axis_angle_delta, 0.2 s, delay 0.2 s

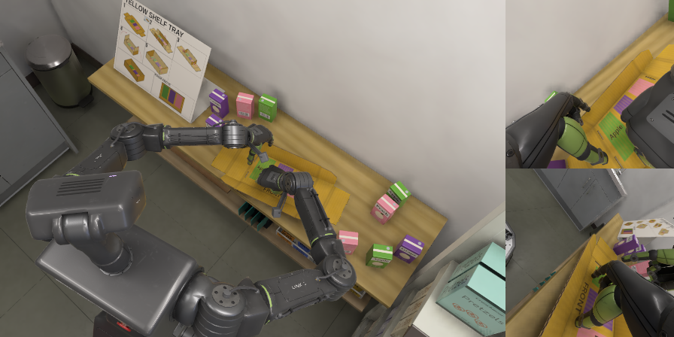R 504 -97 816, 21 -3 -98, 4 100 -2, 55, tips 12 2 126, 13 99 125, 6 45 65, -10 42 57, -22 41 52. L 577 -17 889, -2 1 -100, -97 24 2, 58, tips 15 6 124, 16 -91 127, 6 -43 74, -10 -40 66, -21 -39 59. Base. Camera -56 -364 2116, 41 24 -88, 49 -87 -1

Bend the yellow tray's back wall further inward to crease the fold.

right position: 1.4 -0.8 1.7; rotation: -0.44 0.89 -0.12 3.7; gripper: 6.2; thumb: 0.3 -0.8 -0.1; index: 0.2 0.0 0.1; middle: 0.0 -0.1 0.9; ring: 0.0 -0.1 0.6; little: 0.0 -0.2 0.5
left position: -8.1 -1.2 -0.6; rotation: -0.10 -0.80 0.60 14.4; gripper: 6.2; thumb: 0.0 0.0 0.0; index: -0.1 -0.8 -0.2; middle: 0.0 0.0 0.1; ring: 0.0 0.0 0.0; little: 0.0 0.0 0.0
base: 0.0 0.0 0.0
